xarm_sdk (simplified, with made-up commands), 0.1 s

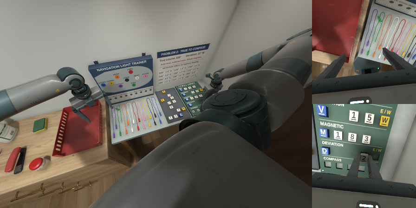R 229 -739 47, 0 0 -100, -42 -91 0, 25. L 559 -21 222, 0 0 -100, 0 -100 0, 128. Base. Camera 108 -53 750, 43 -39 -81, -67 -74 0
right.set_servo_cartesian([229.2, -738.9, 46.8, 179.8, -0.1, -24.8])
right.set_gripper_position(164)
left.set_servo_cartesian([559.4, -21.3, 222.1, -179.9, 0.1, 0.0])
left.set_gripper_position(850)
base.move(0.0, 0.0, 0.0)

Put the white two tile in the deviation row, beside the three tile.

right.set_servo_cartesian([231.1, -738.8, 43.5, 179.8, -0.1, -24.5])
right.set_gripper_position(0)
left.set_servo_cartesian([559.6, -21.3, 222.1, -179.9, 0.1, 0.0])
base.move(0.1, 0.1, 0.0)
